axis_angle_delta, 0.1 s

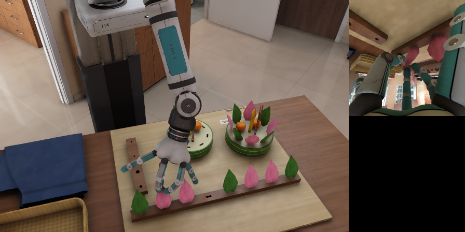R 725 -94 99, 29 -48 -83, 89 -19 42, 22, tips 0 -19 146, 113 -37 129, 12 16 147, -11 16 147, -113 -37 129. Base. Camera 1191 -288 818, -67 34 -67, 46 89 -1

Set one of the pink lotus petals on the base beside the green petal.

position: 0.3 -0.1 -0.7; rotation: 0.26 -0.81 0.53 0.1; gripper: 1.4; thumb: 0.0 0.4 0.0; index: -0.1 0.0 0.1; middle: -0.2 -0.4 0.0; ring: 0.2 -0.3 0.0; little: 0.0 0.0 0.1
